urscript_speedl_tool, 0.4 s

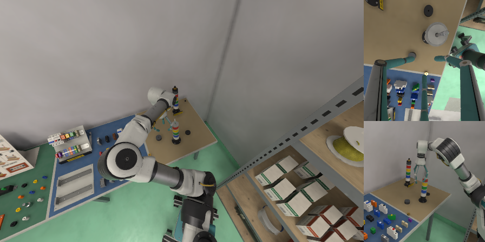R -127 711 475, 0 100 -1, 10 -1 -100, 64, tips 0 -38 199, 33 19 199, -33 19 199. Base. Head -74 53. Camera 947, 0 80 60, 100 0 0

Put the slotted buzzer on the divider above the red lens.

speedl(in_tool([-0.080, -0.075, 0.213, 0.02, 0.00, -0.07]), a=5)
rq_move(161)
set_thumb([0.000, -0.002, 0.002])
set_index([0.000, 0.000, 0.000])
set_middle([0.000, 0.000, 0.000])
set_base([0.000, 0.000, 0.000])
set_head([0.00, 0.00])
